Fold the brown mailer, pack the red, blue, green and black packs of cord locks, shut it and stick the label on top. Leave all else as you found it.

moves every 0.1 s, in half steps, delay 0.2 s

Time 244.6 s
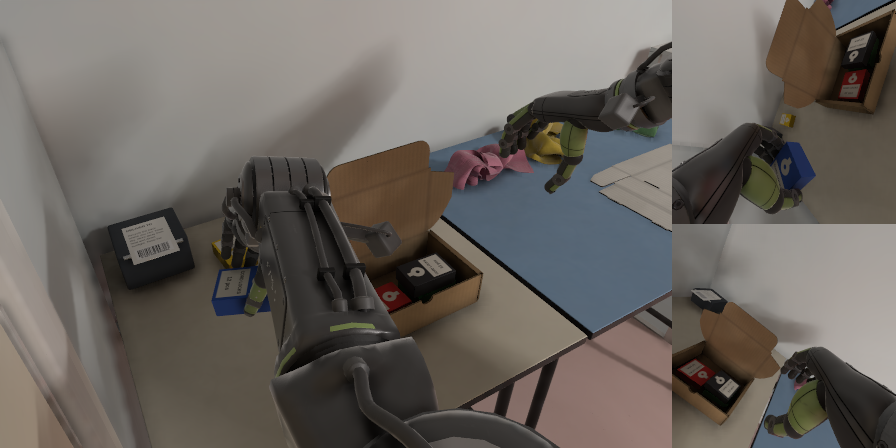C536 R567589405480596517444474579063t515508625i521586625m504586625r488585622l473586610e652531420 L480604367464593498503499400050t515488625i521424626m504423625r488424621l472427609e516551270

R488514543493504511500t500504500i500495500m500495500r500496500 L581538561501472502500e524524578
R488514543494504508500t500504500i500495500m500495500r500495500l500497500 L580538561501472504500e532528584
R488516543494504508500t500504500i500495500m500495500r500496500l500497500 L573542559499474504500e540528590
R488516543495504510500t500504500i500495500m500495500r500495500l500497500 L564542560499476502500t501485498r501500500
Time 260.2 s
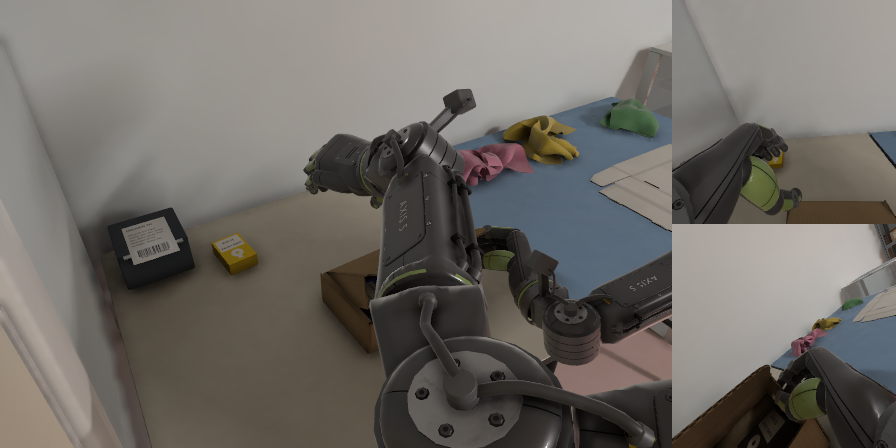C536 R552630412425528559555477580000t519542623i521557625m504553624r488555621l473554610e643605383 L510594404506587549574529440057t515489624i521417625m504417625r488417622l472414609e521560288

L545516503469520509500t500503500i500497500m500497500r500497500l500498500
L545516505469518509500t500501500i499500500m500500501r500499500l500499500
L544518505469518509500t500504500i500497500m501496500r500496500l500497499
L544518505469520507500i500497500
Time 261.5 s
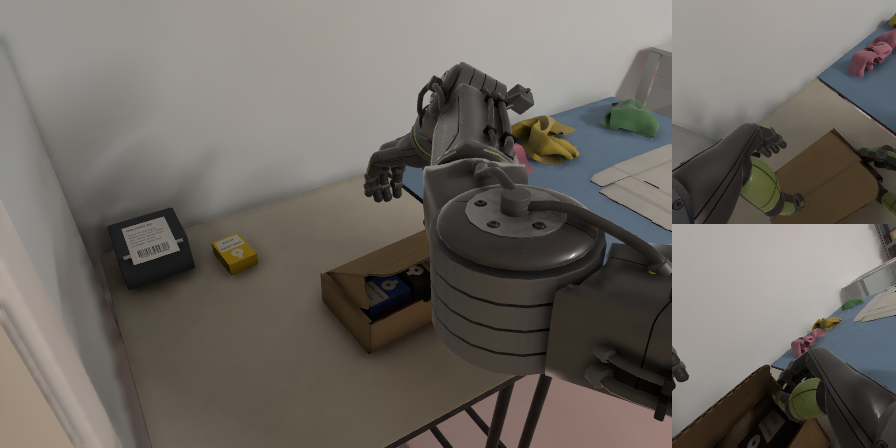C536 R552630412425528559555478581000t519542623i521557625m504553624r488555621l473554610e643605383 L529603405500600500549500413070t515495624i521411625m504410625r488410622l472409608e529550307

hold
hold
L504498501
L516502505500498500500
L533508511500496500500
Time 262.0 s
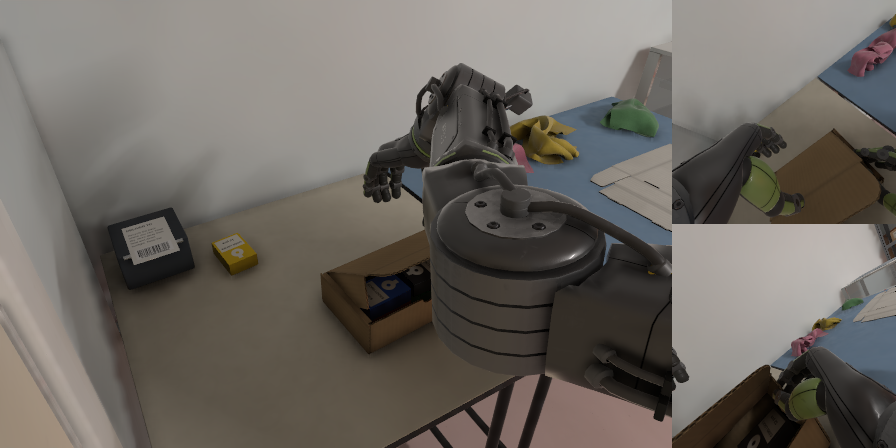C536 R552630412425528559555478581000t519542623i521557625m504553624r488555621l473554610e643605383 L528604405500600500549500413070t515495624i521411625m504410625r488410622l472409608e529550307

Rt501519491r500499500 L548518514501494502500e518502526
L556528512501494502500
L546532499500496500500
Rt500514494i499492497m500499500e503502491 L527532487
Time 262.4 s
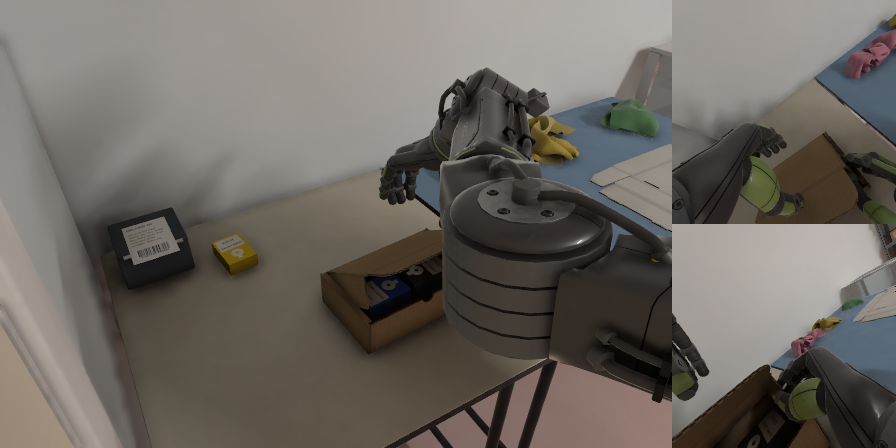C536 R552630412425528559555478581000t520542623i521557625m504553624r488554621l473554610e643605383 L536607407500600500552500414070t515495624i521411625m504410625r488410622l472409608e531551310

R500498500500498500500t500505498i500497499m500499500 L510524486
R500498500t500499500i500501500m500501500r500502500l500501500e508506491 L505514490
R499496502500496500500t501498500i500503500m500503500r500503500l500503500e508508493
R501496502500496500500t501501499i500501500m500501500r500501500l500501500e509506495 Lt500502501
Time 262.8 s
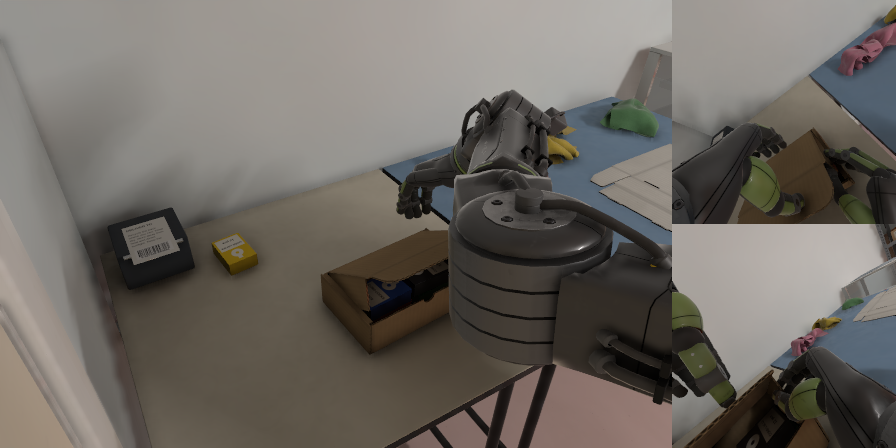C536 R552630413424528559554478581000t519540623i521557625m504553624r488554621l473554610e643606382 L541612406500600500553500415069t515495624i521411625m504410625r488410622l472409608e533553311

R501496502500496500500t501499499i500502500m500503500r500502500l500503500e506502500
R502496499500496500500t500494500i500506500m500507500r500507500l500508500
R506492494501496498500t497489501i500508500m500510501r500509501l500512500
R519486486500496494500t496490501m500508501r500508501 Lt499501500
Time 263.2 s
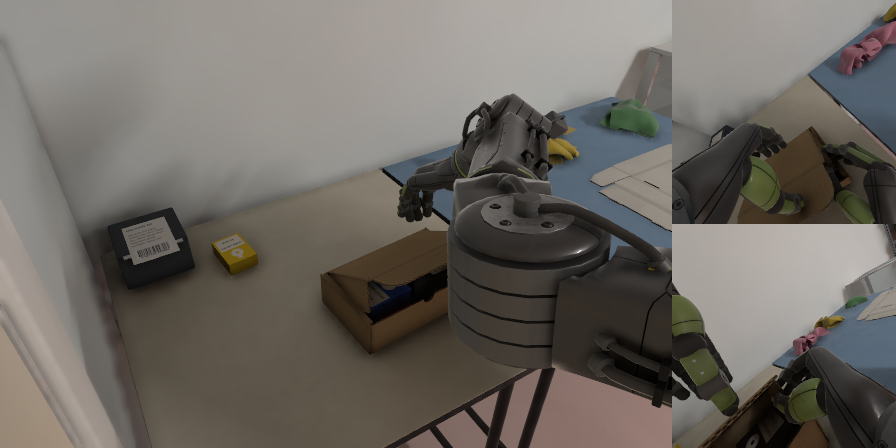C536 R552630413423529556552478583007t520537623i521561625m504557624r488558621l473559610e646607382 L541613406500600500553500415070t515496625i521411625m504410625r488410622l472409608e533554311

R538474480501496489500t497494501m500505501l500506500 L503500497
R556464485504496484500r500502500 L505502494
R567460509505498484500t499499500r500501500 L506510492t499502499
R571466533505498484500t499500500e567476548 L505516490
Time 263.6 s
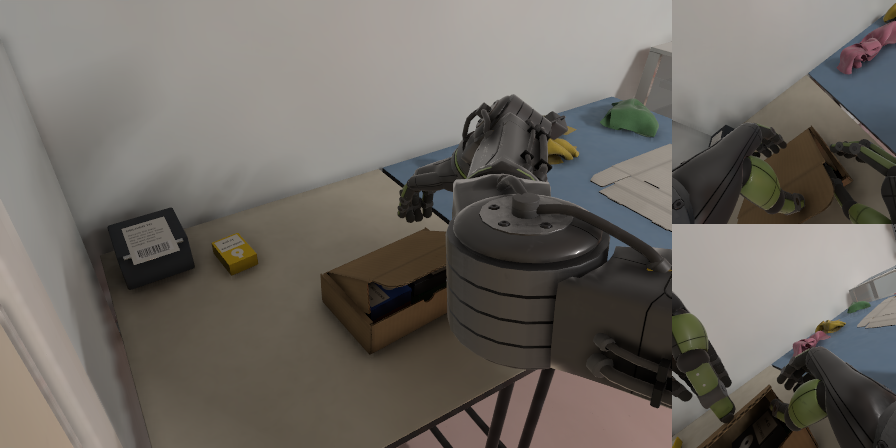C536 R559625410423534554547473584024t516527624i521567625m504566625r488566622l473569610e654607385 L542614405500600500553500415070t515495625i521411625m504410625r488410622l472409608e532554311

R561482550502494487500e566468551 L503514491
R546496555501492489500e560468544 L502510493
R526504544500486485500e547468536 Lt500501500
R507504531498480480500e534466536
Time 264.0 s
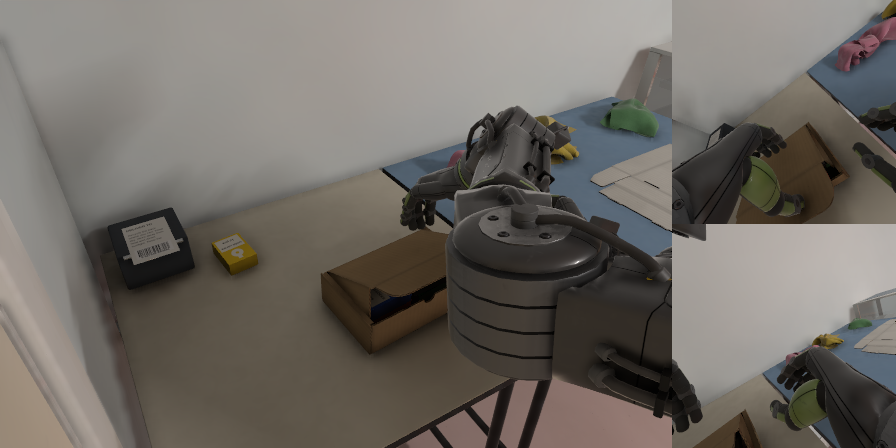C536 R571621418425541553542467585024t515527624i521567625m504566625r488566622l473569610e665603393 L542616404500600500553500415071t515496624i521411625m504410625r488410622l472409608e532555310

R497504524495476476500
R493504519494476475500t500498500i500501500m500502500r500502500l500501500
R493500517496476474500
R493502517496474472500 L501498498t500501500
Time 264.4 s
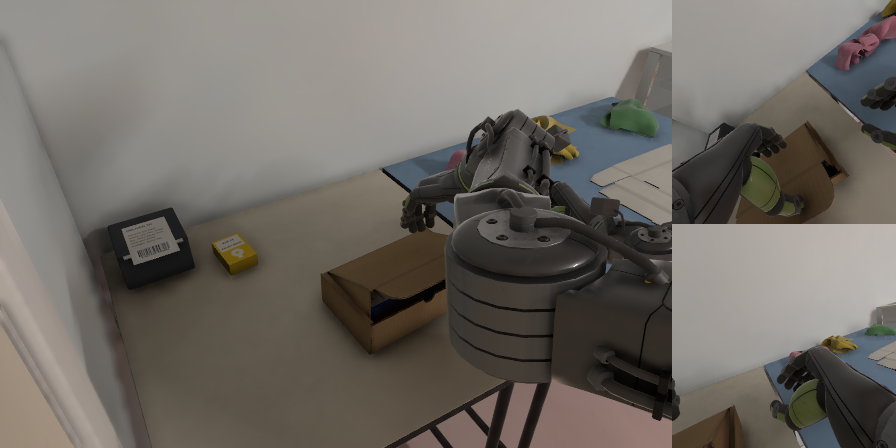C536 R573624424425553540523464591024t515527624i521567625m504566625r488566622l473569610e674596400 L542617404500600500553500415070t515496624i521411625m504410625r488410622l472409608e532556310

R491502517494474473500
R491502519494474475500
R491502519496474474500
R491502517496474472500t500499500i500502500m500502500r500502500l500502500e498454528
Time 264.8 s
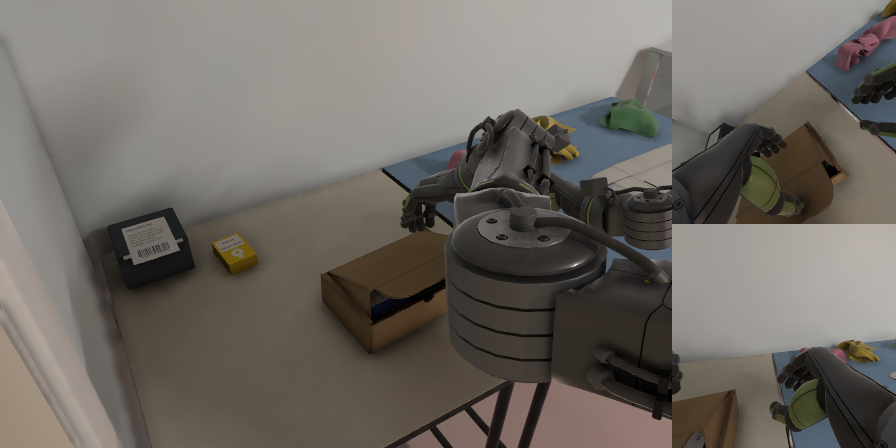C536 R571625428431569524499466594027t515525624i521568625m504568625r488568622l473570610e677588407 L542617404500600500553500415070t515496624i521411625m504410625r488410622l472409608e532556310

R491502517494474473500 Lt500501500
R491502517494476475500m500501500
R490504516494476475500
R490504516496474474500
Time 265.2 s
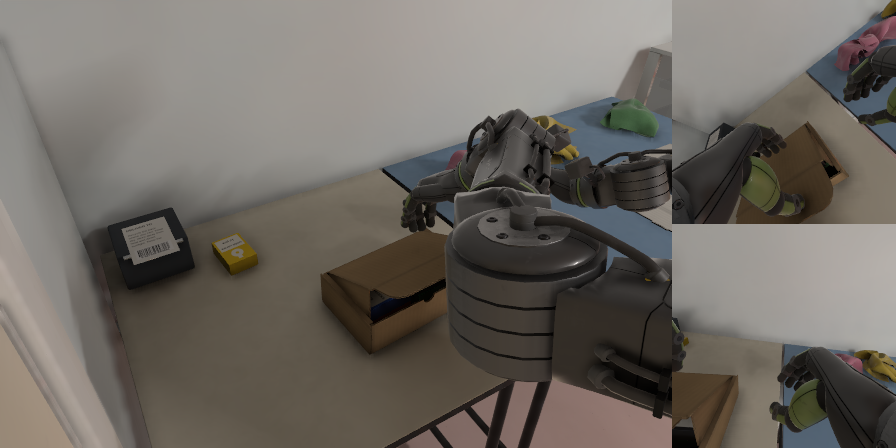C536 R569627432443582508474473593030t515525624i521569625m504570625r488570622l473572610e677579412 L542617404500600500553500415070t515496624i521411625m504410625r488410622l472409608e532556310

R491502517496474472500
R491504517496474472500t500498500i500501500m500502500r500501500l500502500
R488504516494474475500
R490504516494474475500m500501500r500501500
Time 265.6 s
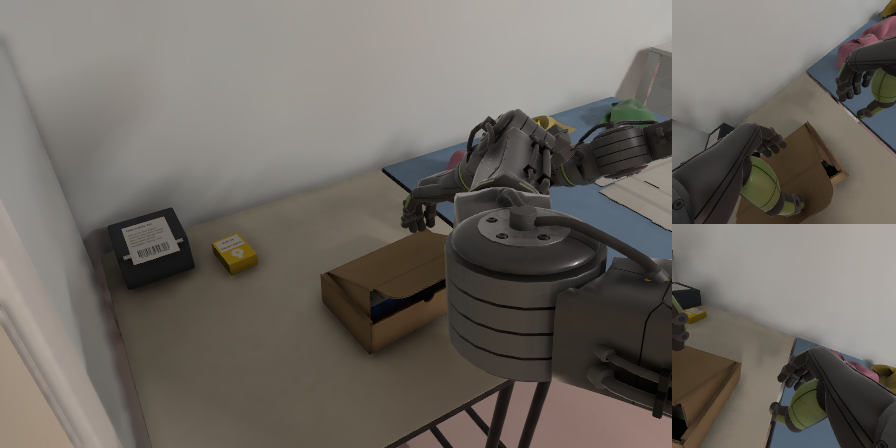C536 R568629436460592496453483587030t515524624i521570625m504570625r488570622l473572610e674571416 L543617404500600500553500415070t515496624i521411625m504410625r488410622l472409608e532556310

R490502516496474472500
R490504514496474472500e449462510
R487504512494474475500 Lt501501500
R485504513495474476500t500498500i500502500m500502500r500502500l499502500 L501498496
